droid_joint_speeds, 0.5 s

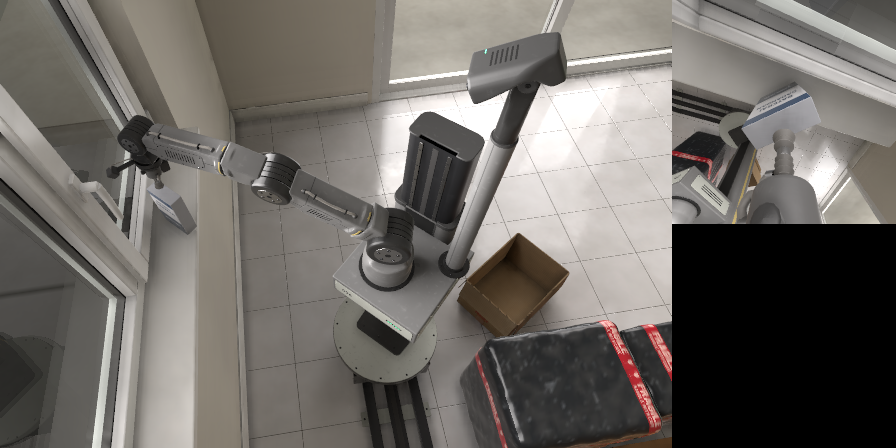R joints 62 51 -14 38 14 87 -60, 323 -588 1139, 7 -7 -100, -18 -98 6, 40. Torso joints 518. Base. Camera 607 291 2154, -40 -35 -85, -61 79 -3

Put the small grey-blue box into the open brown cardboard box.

[-0.03, -0.06, 0.00, 0.22, -0.01, -0.15, -0.02, 1.00, 0.000, 0.000, 0.000, 0.000]
